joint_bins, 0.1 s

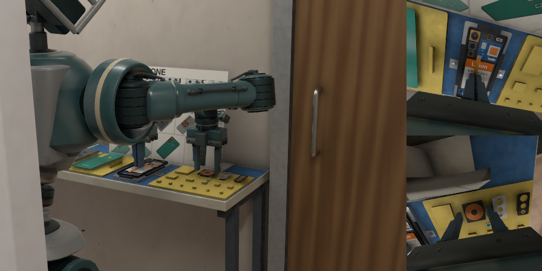R joints 89 36 -101 92 -91 79 -126, 491 -163 30, 0 0 -100, 5 -100 0, 54. L joints 88 21 -99 99 -94 81 -101, 425 34 34, 1 0 -100, 1 -100 0, 4. Torso joints 390. Base. Camera -867 -924 527, 84 48 -25, 49 -87 -1

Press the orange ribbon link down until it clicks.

128 128 128 128 128 128 128 126 128 128 128 128 128 128 128 15 128 128 128 128
